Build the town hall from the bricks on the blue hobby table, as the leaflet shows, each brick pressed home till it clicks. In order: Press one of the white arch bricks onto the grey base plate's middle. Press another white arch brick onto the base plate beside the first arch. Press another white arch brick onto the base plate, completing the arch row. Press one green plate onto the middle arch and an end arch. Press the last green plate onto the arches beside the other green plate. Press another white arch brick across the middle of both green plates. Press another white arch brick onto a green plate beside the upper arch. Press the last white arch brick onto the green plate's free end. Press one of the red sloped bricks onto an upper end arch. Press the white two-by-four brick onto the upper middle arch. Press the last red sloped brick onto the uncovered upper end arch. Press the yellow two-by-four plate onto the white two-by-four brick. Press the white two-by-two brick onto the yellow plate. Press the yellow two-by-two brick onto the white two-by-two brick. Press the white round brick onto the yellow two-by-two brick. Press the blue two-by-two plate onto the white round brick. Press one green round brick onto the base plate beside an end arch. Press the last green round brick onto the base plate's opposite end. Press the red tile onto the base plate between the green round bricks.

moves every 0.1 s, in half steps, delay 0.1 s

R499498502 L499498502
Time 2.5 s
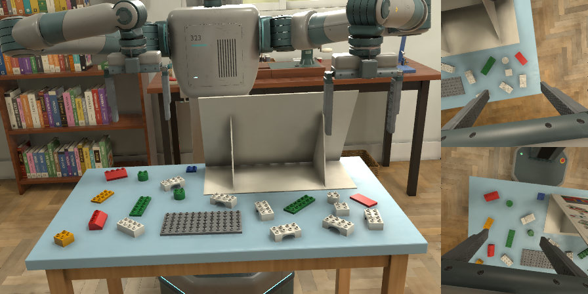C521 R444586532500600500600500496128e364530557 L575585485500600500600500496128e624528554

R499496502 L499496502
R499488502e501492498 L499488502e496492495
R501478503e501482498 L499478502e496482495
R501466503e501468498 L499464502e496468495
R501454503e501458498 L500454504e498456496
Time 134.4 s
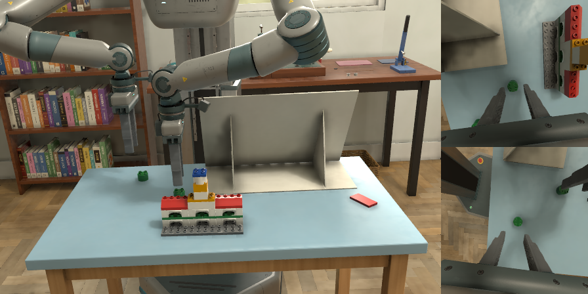C521 R430615555500600500496500400046e349524549 L466627520501600500502500400046e545533504

L498512508
hold
hold
hold
hold
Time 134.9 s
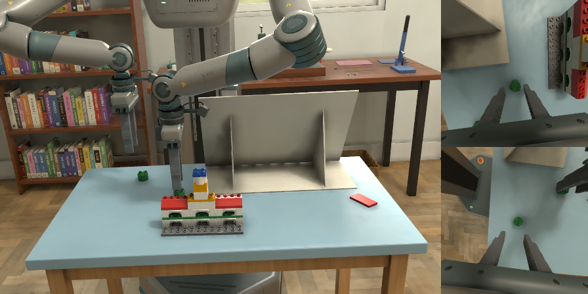C521 R430615555500600500496500400046e349524549 L466629521500600500502500400046e544534505

hold
R502498501
R504498500 L504498500
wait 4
L500516500
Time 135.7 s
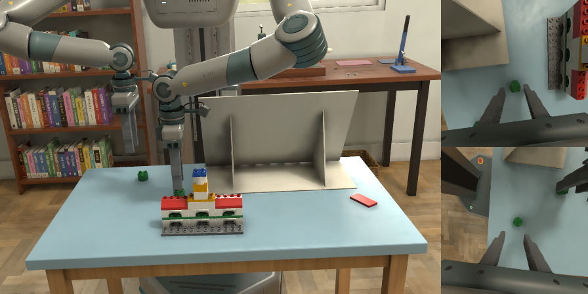C521 R430615555500600500496500400046e350524549 L466629521500600500502500400046e545534505

L502532501
L502542501
L502538501
L502526501
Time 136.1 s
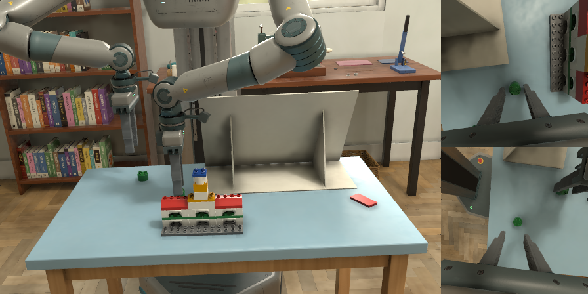C521 R430615555500600500496500400046e350524549 L466634520500600500502500400046e544537506

hold
hold
L502500501500500500460
L502500501500500500460
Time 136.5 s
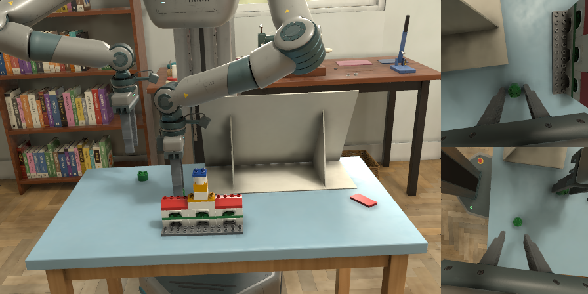C521 R430615555500600500496500400046e350524549 L466636520500600500502500400039e544538507

L502500501500500500461
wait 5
L502496501500502500500
L499482497500506500500
L499462490500514500500
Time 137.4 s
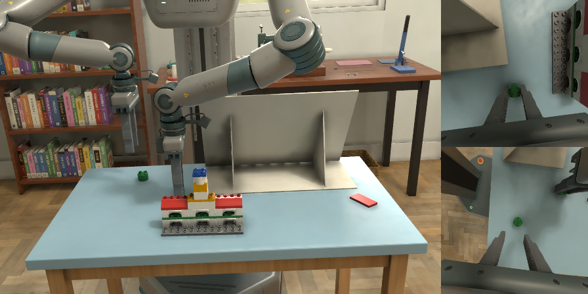C521 R430615555500600500496500400046e350524549 L466636520500600500501500400030e544538507

L497436470500530500500
L496416449500548500500
L493408423500564500500
L490408400500574500500e490396454
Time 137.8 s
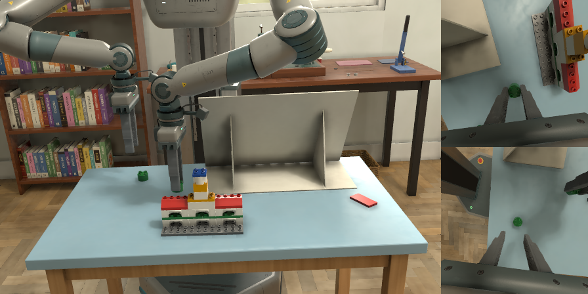C521 R430615555500600500496500400046e350524549 L465625514500600500480500402030e544528502

L492418383500580500500
L495430370500582500500
L504448362500582500500
L516464358500582500500
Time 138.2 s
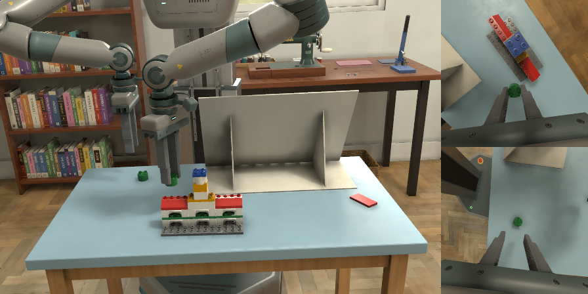C521 R430615555500600500496500400046e350524548 L464613494500600500441500420030e543514496

L535486362499582502500
L555504375499580502500
L577524397499578502500e534494502
L595540425497576501500
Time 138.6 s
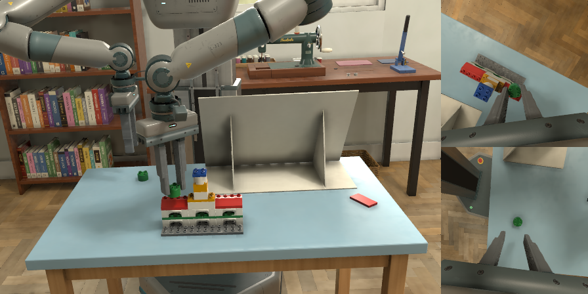C521 R430615555500600500496500400046e350524548 L471613474500600501412500452030e545510495

L609554459497578501500
L622564488497578501500
L625568513498566499500
L619566528500550500500
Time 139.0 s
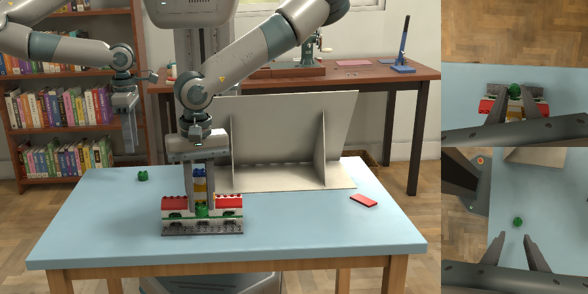C521 R430615555500600500496500400046e350524549 L489622469500600500400500491030e557512497

L600556533
L576542530500514500500e548514518
L546524521
hold
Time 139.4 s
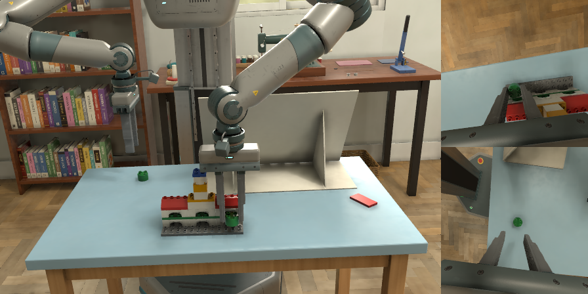C521 R430614555500600500496500400046e350524549 L502630473500600500400500504030e567515501

L509502505
hold
hold
hold
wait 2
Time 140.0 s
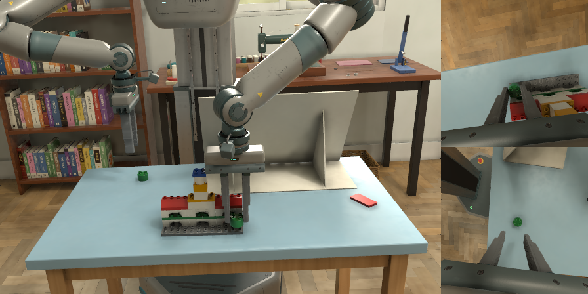C521 R430615555500600500496500400046e350524549 L503631473500600500400500504030e568515501

L499498502
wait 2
L497502505500502500500
L496504510500504500500
L496508510
L498508508
L499510506
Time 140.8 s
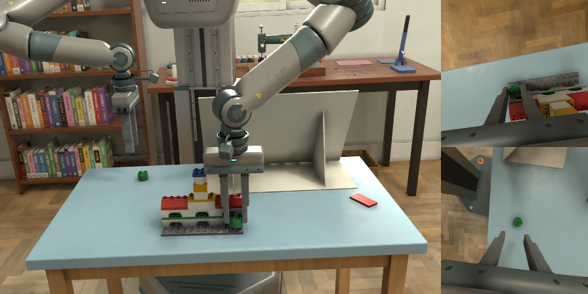C521 R430615555500600500496500400046e350524549 L503632474500600500400500505030e567515501

L500512504
L501516503
L501518503
L501518503
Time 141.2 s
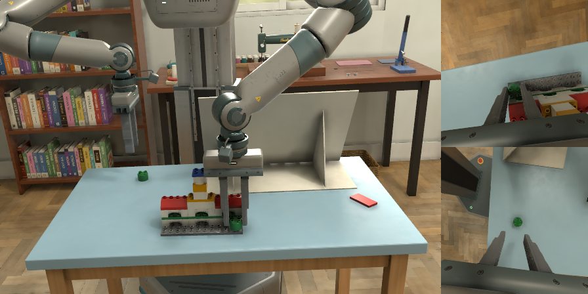C521 R430614555500600500496500400046e350524548 L503634475500600500400500505030e566517501

L501518503
L501516503
L501514503
L501508503
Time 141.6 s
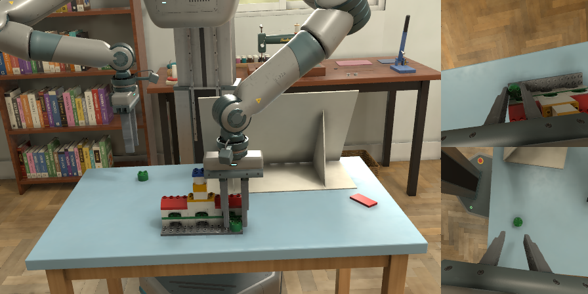C521 R430615556500600500496500400046e350524549 L503634475500600500400500505030e566517501

L501502503
L501500503
hold
hold
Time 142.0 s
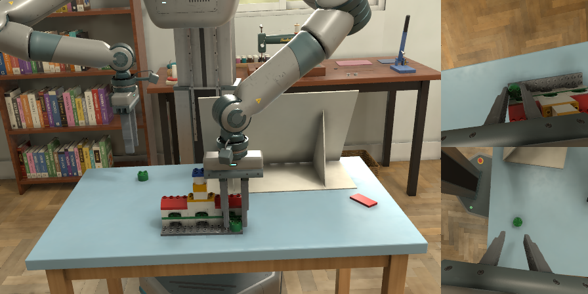C521 R430615555500600500496500400046e350524549 L503634475500600500400500505030e566517501

hold
R507516500500498500500 L501500503500500500510
R515534498500496500500
R525556494500494500500e533530488
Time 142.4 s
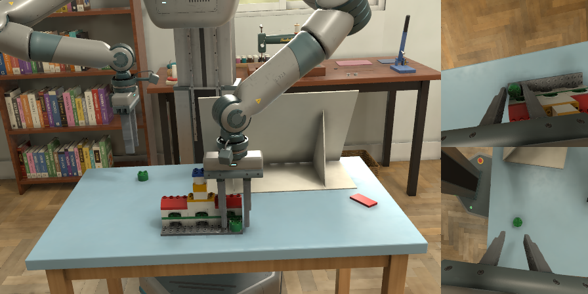C521 R431617555500600500497500400046e350525548 L503635475500600500400500505040e566517501

R530568493500494500500 L499494502
R526566495500494500500 L499480502
R521554496 L502464501
R511534497 L508452495
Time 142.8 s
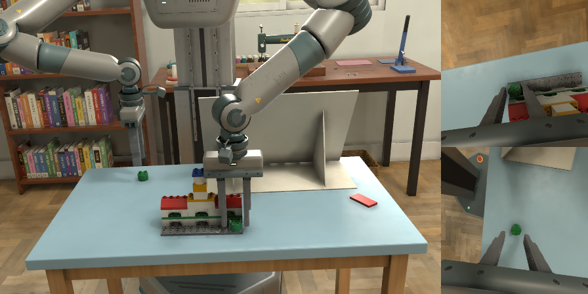C521 R435627554500600500500500400046e356531547 L503633475500600500400500505040e567516501

R506518501 L516448489
L527440483
L538432481500500500506
L549434492e548452506
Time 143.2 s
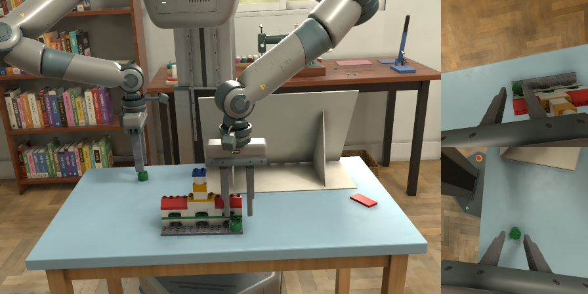C521 R436629554500600500500500400046e357532547 L506624472500600500400500505046e572511501

L558440505
L556452516
L548462518
L531476514
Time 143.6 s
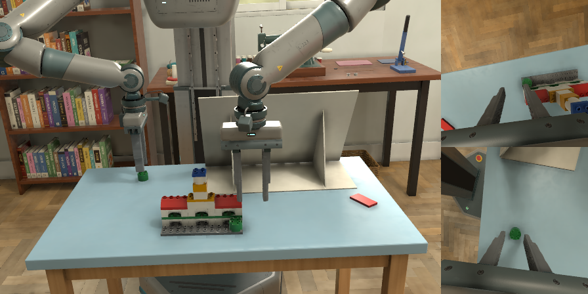C521 R436629554500600500500500400046e357532547 L515616473500600500400500505046e581504503

R499498502
L506496506
hold
hold
L501498503
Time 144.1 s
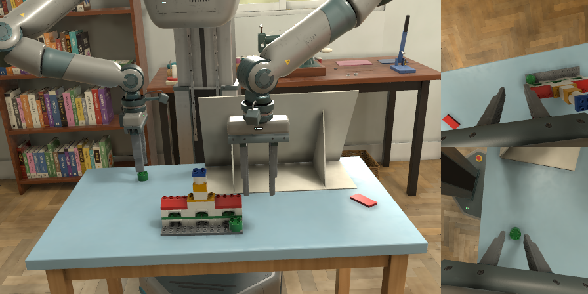C521 R436629554500600500500500400046e357532547 L517615474500600500400500505046e583503504

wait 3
R500516500500496500500
R503532499500494500500
R503542499500494500500
R502538501
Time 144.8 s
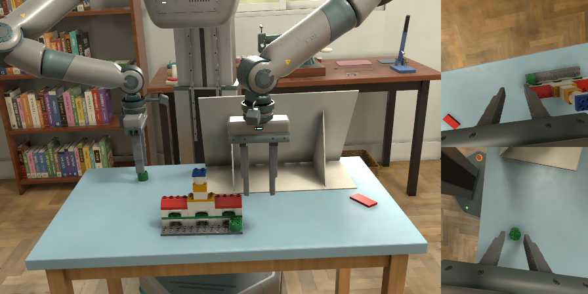C521 R436632553500600500502500400046e358534547 L517614474500600500400500505046e583503504

R499526502
R499512502
R499504502
R499500502500498500460
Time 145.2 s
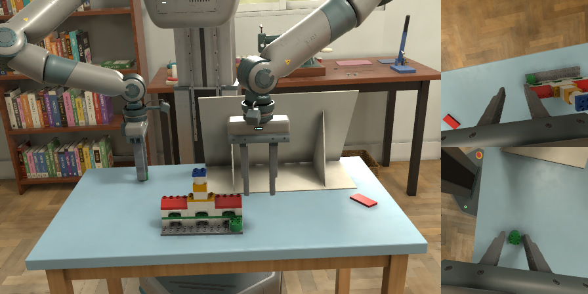C521 R436636553500600500503500400046e358536548 L517614474500600500400500505046e583503504

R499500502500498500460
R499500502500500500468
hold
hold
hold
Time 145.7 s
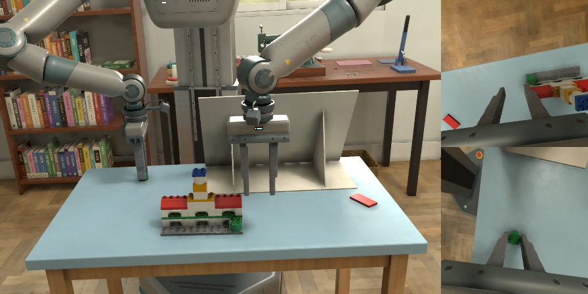C521 R436636553500600500503500400030e358536548 L517614474500600500400500505046e583503504

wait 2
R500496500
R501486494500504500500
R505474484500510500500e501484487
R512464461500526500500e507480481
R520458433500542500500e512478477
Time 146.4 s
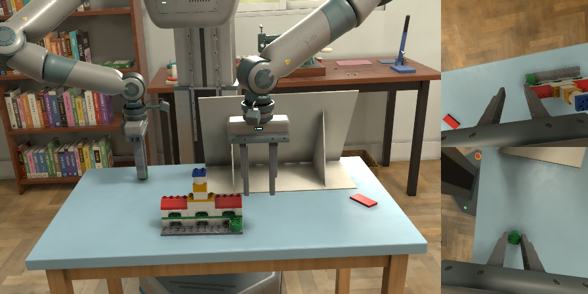C521 R437633551500600500499500400030e358534547 L517615474500600500400500505046e583503504

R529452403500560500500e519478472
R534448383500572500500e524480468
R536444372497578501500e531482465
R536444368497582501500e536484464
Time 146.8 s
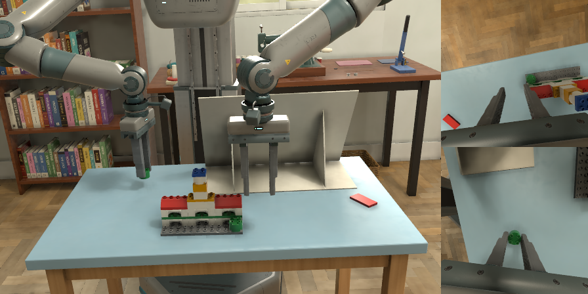C521 R441626534500600501464501407031e362531542 L517615474500600500400500505046e583503504

R537444366497582501500
R537446366498584499500
R538446364498582499500
R537450363498582499500
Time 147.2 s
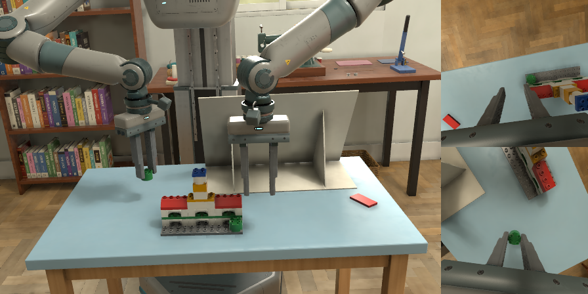C521 R447618513500600501427500432030e369529537 L517614474500600500400500505046e583503504

R539456362498582499500
R540464361497584501500
R544482363497584501500
R546500367497580501500
